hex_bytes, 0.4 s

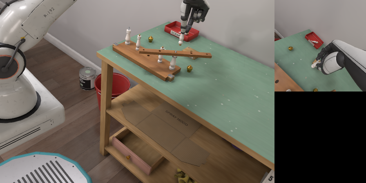R 277 492 1080, -2 100 -4, 48 4 88, 5, tips 21 53 176, 34 83 178, 8 74 176, -14 61 80, -31 59 72. Camera 1462, 7 64 77, 99 -11 0

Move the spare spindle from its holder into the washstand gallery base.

B4F47E8027BB7D43FDFFF800800800800800800800800800800800800800800800
